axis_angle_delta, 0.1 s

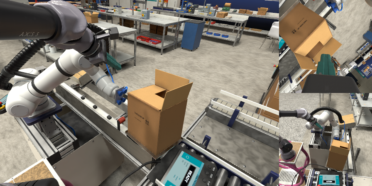R 632 28 1389, 73 8 -68, 49 63 60, 0. Camera 272 -387 1634, 64 54 -55, 66 -75 4

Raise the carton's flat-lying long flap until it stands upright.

position: 3.9 -0.9 -2.0; rotation: 0.40 0.72 -0.57 9.6
